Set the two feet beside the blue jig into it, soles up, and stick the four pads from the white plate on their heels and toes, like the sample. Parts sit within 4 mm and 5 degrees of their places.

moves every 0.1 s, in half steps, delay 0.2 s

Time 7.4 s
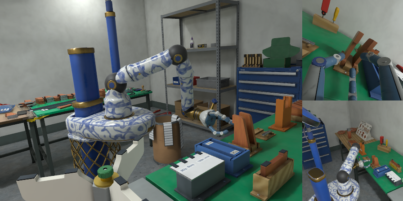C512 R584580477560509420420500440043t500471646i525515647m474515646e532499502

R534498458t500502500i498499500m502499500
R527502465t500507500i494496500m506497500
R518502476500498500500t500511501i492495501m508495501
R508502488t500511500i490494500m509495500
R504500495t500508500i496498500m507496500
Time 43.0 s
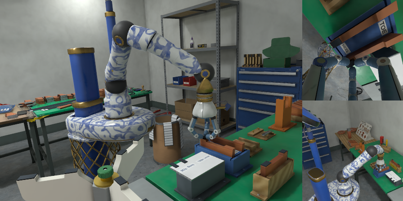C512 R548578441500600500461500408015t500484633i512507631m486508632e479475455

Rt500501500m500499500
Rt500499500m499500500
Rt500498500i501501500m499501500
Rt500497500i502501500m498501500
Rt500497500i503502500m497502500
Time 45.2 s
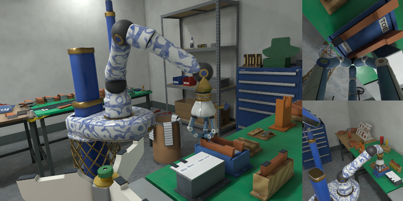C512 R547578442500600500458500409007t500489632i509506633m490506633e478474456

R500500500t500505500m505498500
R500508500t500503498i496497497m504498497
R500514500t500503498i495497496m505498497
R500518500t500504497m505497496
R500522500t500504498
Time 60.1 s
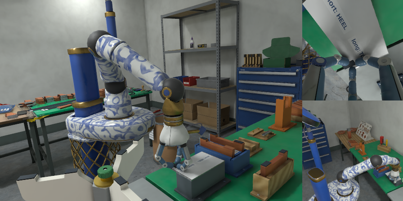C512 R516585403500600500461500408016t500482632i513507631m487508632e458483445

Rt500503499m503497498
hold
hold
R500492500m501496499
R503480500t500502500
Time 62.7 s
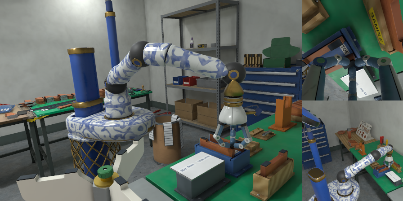C512 R566578418500600500462500408016t500483632i513507631m486508633e494495449

R497508500500498500500
R498508499500498500500t500501500m501499499
R498506499t500501500
Rt500499500m499500500
Rt500498500i501501500m499501500
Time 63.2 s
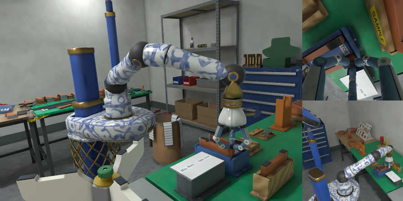C512 R566579418500600500463500407016t500483633i513507631m486508633e493495449

Rt500497500i502501500m498501500
Rt500497500i503502500m497502500
Ri502501500
Ri502501500
Ri502501501
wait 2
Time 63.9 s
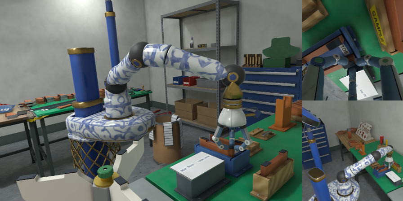C512 R566580418500600500463500407022t500480632i515509631m483509632e493495449

hold
R500494500i501500501
R499490502t500503501i498499501m502499500
R497490503t500505500i496498500m504498500
R497494503t500505500m504498500
R496498505t500505500i496497500m504498500
R496498505t500504500i496498500m504498500
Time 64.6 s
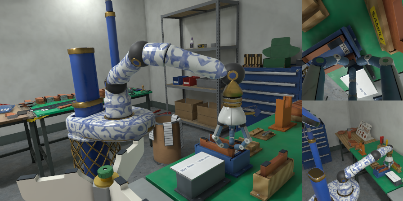C512 R565578418500600500463500407020t500482633i515509633m484509633e493494449

R496496505t500504500i496498500m504497500e499490504
R496496505t500504500i496498500m504497500e499490504
R496498505t500504500i496497500m504497500e497492503
R496498505t500505500i496497500m505498500
R496498505t500505500i496497500m505498500
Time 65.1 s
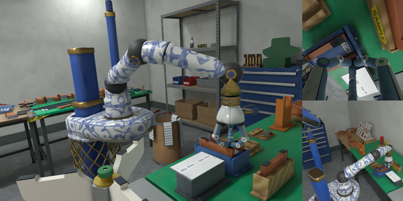C512 R564578419500600499463499407007t500489633i510506632m490505633e492492450

R496498505t500501499i499500499m501500499
R497498503t500503498i496498497m504498497
Ri495497497m504497497
R500506500
R500514500
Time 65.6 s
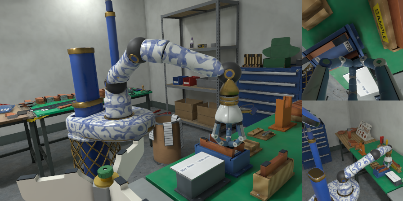C512 R564577420500600500463500407000t500492633i507504633m493504633e491491450

R500520500
R500522500i496498497
R500526500t500509494i489494491m511494491
R500532500t500514490i483490485m518490485
R500532500t500516488i480488481m521488481
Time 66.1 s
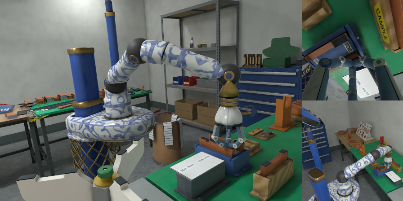C512 R564579420500600499463499407000t500492633i507504633m493504633e492492450

Rt500514491i481489484m519489484
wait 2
R498516499
R498502499i482490485m518489485
R500476500t500504499i491495495m509494495
R500448503498500499500t500482510i512507509m488507509
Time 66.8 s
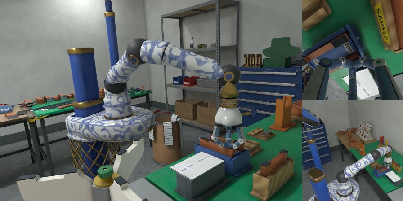C512 R564580421501600499463499407000t500494630i506503630m494504631e492492450

R497434524489500491500t500468513i529517513m473515511
R493442547482500484500t500469511i531518512m471517511
R490456560474500481500t500478505m477513507
R490466563473500479500i510506502
R491470566471500478500
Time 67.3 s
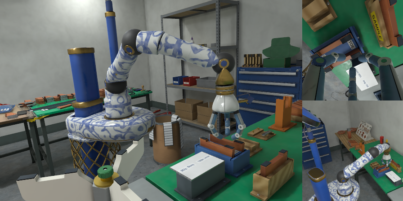C512 R563568425506600493463495407047t500467644i527515644m474515642e486481454

R491470566471500478500
R491472566471500478500
R492472564473500479500
R492472564473500479500
R490472563473500479500
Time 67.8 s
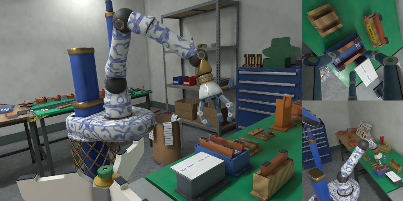C512 R561560441525591468461479410069t500457645i537521646m463521646e478459474

R491476559476500479500
R495478549479500482500
R497484534485500487500
R499490523489502491500
R500494513
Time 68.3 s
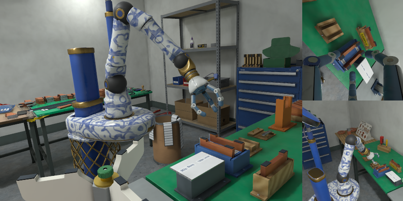C512 R560553456541576449456467416070t500457645i537521646m463521646e476450496

R499496507497500497500
hold
hold
hold
hold
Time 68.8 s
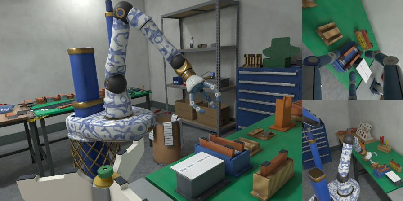C512 R559551459544571445454465418070t500457645i537521646m463521646e475449499

R500500500
hold
hold
hold
hold
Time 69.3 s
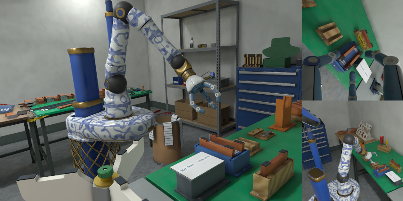C512 R559551459544571445454465418070t500457645i537521646m463521646e475449499

hold
hold
hold
hold
hold
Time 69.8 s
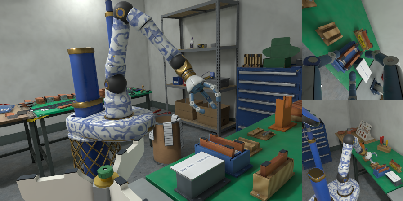C512 R559551459544571445454465418070t500457645i537521646m463521646e475449499

done
